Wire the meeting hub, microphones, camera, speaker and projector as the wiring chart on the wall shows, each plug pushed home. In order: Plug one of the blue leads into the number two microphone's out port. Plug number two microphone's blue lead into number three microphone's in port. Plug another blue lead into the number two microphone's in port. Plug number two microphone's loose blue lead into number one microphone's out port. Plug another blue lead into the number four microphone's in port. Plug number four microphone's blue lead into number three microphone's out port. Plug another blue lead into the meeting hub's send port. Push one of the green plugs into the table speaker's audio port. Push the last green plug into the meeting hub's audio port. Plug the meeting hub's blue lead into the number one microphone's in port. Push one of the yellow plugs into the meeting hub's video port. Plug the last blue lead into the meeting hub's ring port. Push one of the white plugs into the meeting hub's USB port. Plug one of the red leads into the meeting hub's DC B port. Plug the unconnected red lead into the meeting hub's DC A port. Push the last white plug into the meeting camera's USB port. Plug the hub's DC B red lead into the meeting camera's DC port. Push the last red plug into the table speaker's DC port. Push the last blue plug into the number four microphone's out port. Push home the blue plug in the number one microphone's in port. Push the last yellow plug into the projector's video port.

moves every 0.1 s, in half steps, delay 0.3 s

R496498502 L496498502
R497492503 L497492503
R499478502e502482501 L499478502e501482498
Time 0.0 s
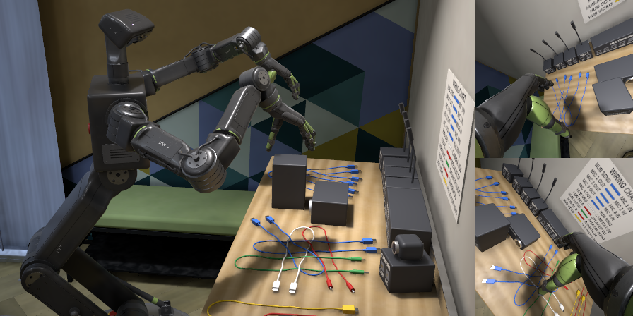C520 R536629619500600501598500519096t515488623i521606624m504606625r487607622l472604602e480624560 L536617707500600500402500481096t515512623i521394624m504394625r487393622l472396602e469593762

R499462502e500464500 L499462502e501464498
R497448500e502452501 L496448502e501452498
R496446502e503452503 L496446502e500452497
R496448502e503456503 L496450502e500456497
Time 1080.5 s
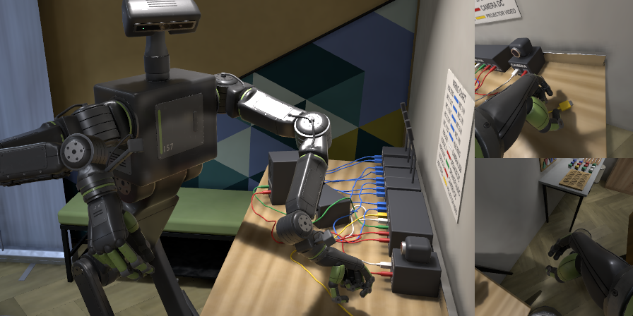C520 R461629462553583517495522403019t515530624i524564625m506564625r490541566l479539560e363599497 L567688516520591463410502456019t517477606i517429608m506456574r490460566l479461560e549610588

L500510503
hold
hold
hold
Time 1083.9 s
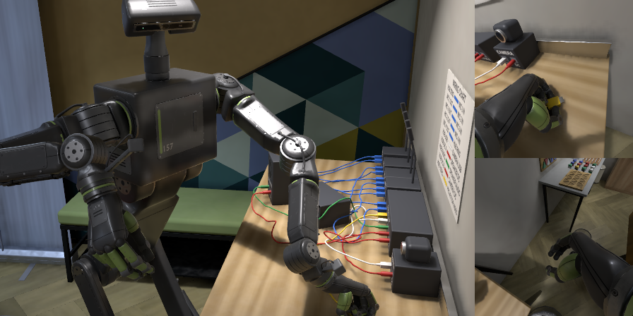C520 R461629462553583517495522403019t515530624i524564625m506564625r490541566l479539560e363599497 L571702511522590463413501451008t518471606i518439608m506456572r490460564l479461558e539624583

L500500503500498500500m500500497r500500497
L499502504t501484492i504518490m500500497r500500497l500500498
hold
Lt501484491m500500497r500499497l500499498
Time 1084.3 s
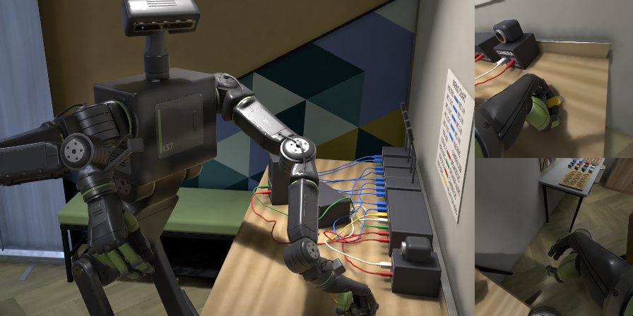C520 R461628462553583517495522403019t515530624i524564625m506564625r490541566l479539560e363599497 L571702511522590463413502451008t519470607i518439608m506456568r490460561l480461555e539625584

hold
hold
Lm500499498r499499499l500499499
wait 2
L498486506r500498499l500499499e506502508
L495466509e518494513
L487440518500494500500t500486492i504516490
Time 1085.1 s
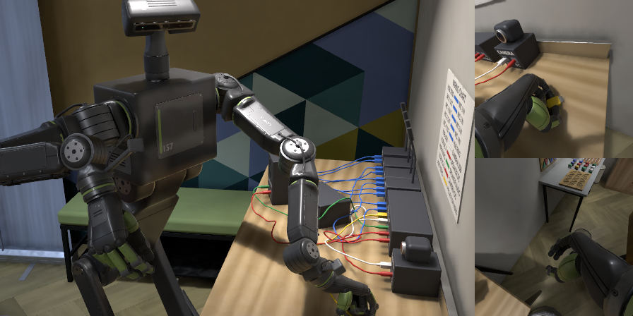C520 R461629462553583517495522403019t515530624i524564625m506564625r490541566l479539560e363599497 L571702511523590464413502450008t519470607i518439608m506455563r490459557l479459551e539625584

L475424529500490500500t499490495i502512494
L462420541500484500500t499492496i502510495
L453424552501480498500t499491495i502512494
L443436562501476498500t500489494i503513492
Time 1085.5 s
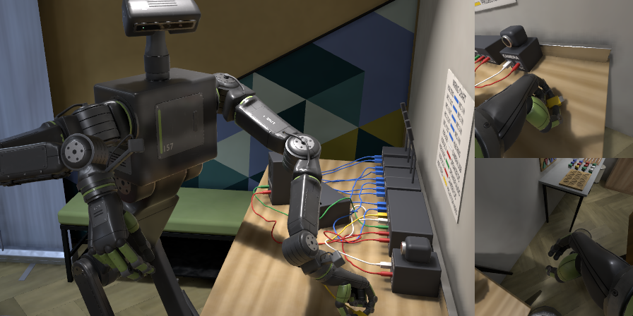C520 R461629462552583517495522403019t515530624i524564625m506564625r490541566l479539560e363599497 L570696513523590464414502449008t519470607i518439609m506455563r490457556l478458551e543623587

L440450567503474500500t500487493i503515491e513468503
L438468568503474500500t500486492i503516490e508460497
L445480563503476500500t501484491i504518489e502464491
L457490550503482500500e499472492
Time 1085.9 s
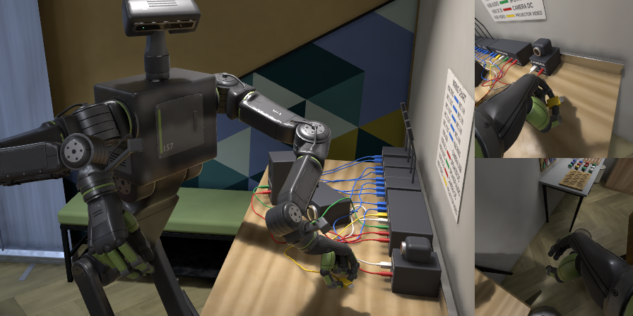C520 R461629462553583517495522403019t515530624i524564625m506564625r490541566l479539560e363599497 L561681523529590468422502437008t518470607i518439609m506455563r490457556l478458551e549616591

L471496533502488501500e496478489
L487500518500492500500e495490490
L496498507t500488493i503514491e497496495
Lt499493496i502510495m500499499
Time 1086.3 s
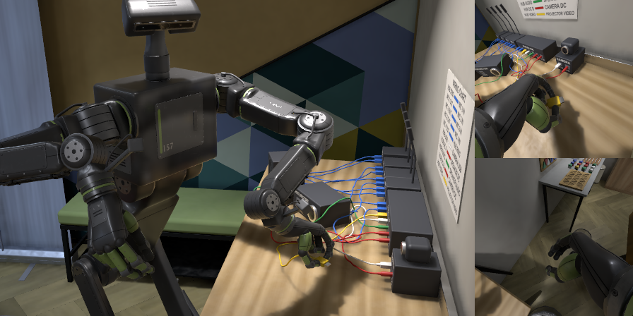C520 R461629462553583517495522403019t515530624i524564625m506564625r490541566l479539560e363599497 L550676535534590474433503426008t518470607i518438609m506455563r490457556l478458551e551609590

L497498503502500501500i502509495m500499500
hold
L500498503
hold
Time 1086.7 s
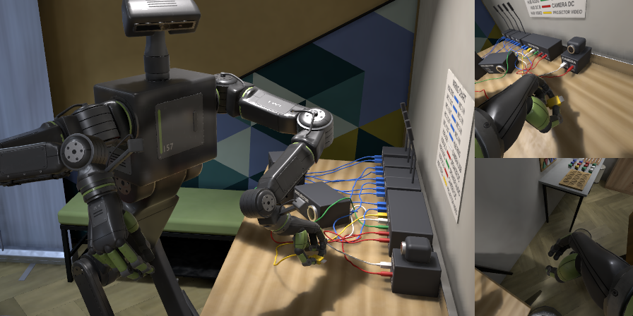C520 R461629462553583517495522403019t515530624i524564625m506564625r490541566l479539560e363599497 L548676537535590475436503423008t519470607i518439609m506455562r490457556l478458551e550607589

hold
hold
hold
B500500501
B500501507
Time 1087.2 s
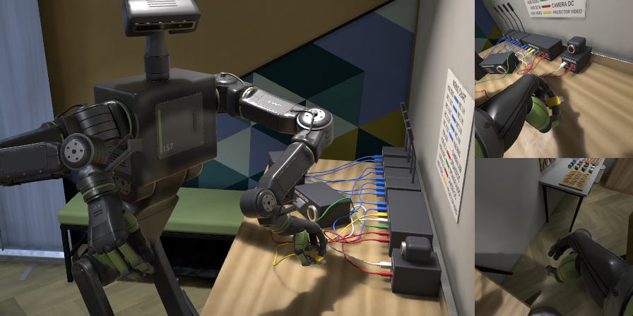C520 R461629462553583517495522403019t515530624i524564625m506564625r490541566l479539560e363599497 L548676537534591475436503423008t518470607i518438609m506454562r490457556l478458551e550607589

B499504517
B498506529
B497508541
B497509551
B496512560
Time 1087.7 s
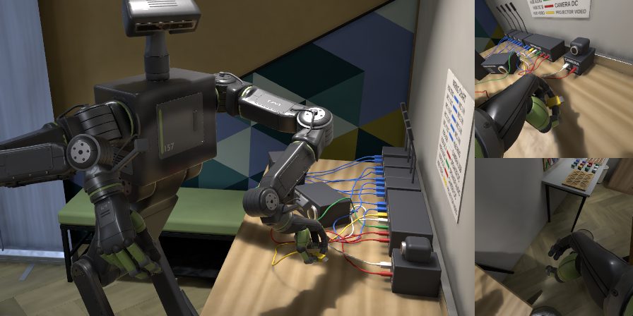C520 R466629463552583519498523403019t515530624i524564625m506564625r490541566l479539560e366599496 L551676541535591477438504421008t518470607i518438609m506454562r490457556l478458551e551607592

B496513566
B495514573
B495514577
B494515578
